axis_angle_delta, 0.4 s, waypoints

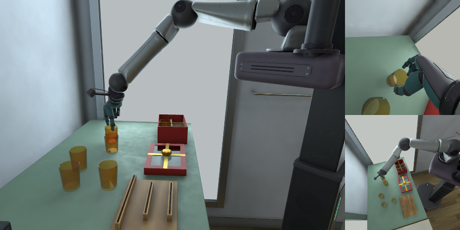R 656 316 887, 0 0 -100, 98 -21 0, 42, tips 15 8 124, 15 86 126, 6 44 74, -10 40 66, -22 39 59. Base. Camera -215 745 1210, 70 -66 -28, -68 -74 3

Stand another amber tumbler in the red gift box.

position: 0.0 0.0 -0.3; rotation: 0.17 -0.37 0.91 0.5; gripper: 3.4; thumb: 0.0 0.6 0.0; index: 0.0 -0.8 0.0; middle: 0.0 0.0 0.0; ring: 0.0 0.0 0.0; little: 0.0 0.1 -0.1
base: -0.1 0.0 0.0
